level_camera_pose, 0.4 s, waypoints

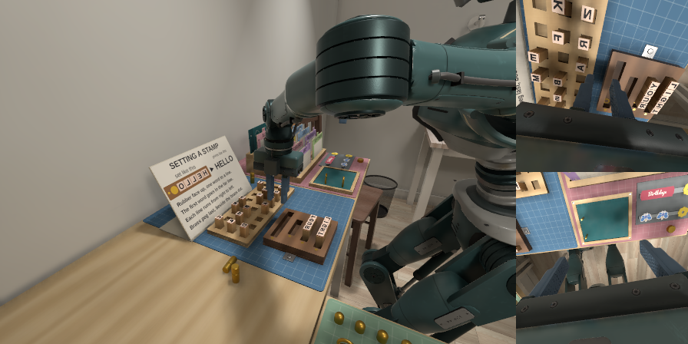R 274 156 791, 0 100 0, 38 0 92, 110. L 47 312 552, 0 100 0, 88 0 -47, 26. Base. Camera 387, 0 40 91, 100 1 0
R568539448500600500538500592110 L512578388500600500588500453026 B500500500

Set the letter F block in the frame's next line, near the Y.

L501580404500600500588500453026
